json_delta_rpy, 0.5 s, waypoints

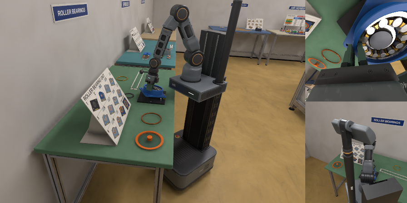R 360 -108 96, 20 1 -98, -89 -41 -19, 12. Base. Camera 1133 857 677, -56 -67 -49, -78 62 5

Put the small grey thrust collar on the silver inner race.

{"arm": {"position": {"x": 1.0, "y": -7.4, "z": 6.6}, "rotation": {"roll": 1.3, "pitch": -0.8, "yaw": -7.2}, "grip": 0.00}, "base": {"forward": -0.1, "left": 0.0, "turn_left": 0.0}}
